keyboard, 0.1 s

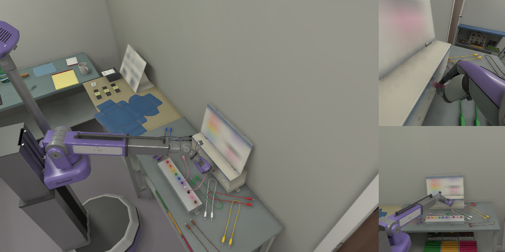R 100 1314 954, 42 87 26, 53 0 -85, 0, tips 15 44 121, 15 65 123, 7 33 71, -8 29 64, -17 31 56. Base. Camera 1392, -2 70 71, 100 3 0

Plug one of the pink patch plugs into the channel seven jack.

> thumb -1 -4 2 index -1 6 1
